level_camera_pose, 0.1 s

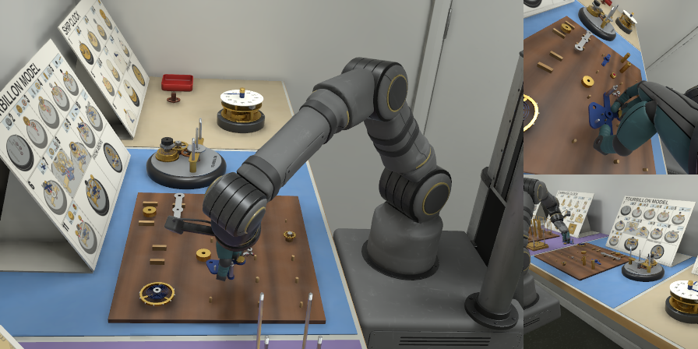R -19 572 746, -12 99 3, 24 0 97, 14, tips 14 21 90, 14 59 92, 5 38 54. Base. Camera 1477, 3 47 88, 100 -6 0
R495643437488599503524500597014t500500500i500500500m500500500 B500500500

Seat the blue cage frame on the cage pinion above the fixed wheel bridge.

R493631447488599499492500600000t500503499i500496498
